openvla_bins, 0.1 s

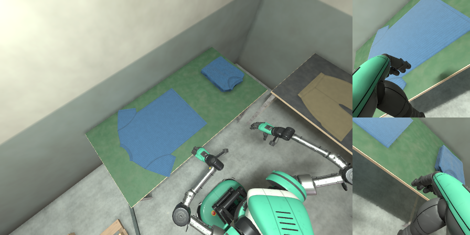R 579 113 1184, 3 41 91, -64 -69 34, 96, tips 15 -12 123, 21 106 124, 4 106 125, -13 107 122, -28 104 102. L 178 258 1147, 4 42 91, 64 68 -34, 96, tips 15 12 123, 21 -106 124, 4 -106 125, -13 -107 122, -28 -104 102. Base. Camera 1366, -4 -42 -91

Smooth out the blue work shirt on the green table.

126 123 131 128 125 130 255 128 128 128 128 128 128 128 128 128 128 128 128 128 128 128 128 128 128 128 128 128 255 128 128 128 128 128 128 128 128 128 128 128 128 128 128 128 128 128 128
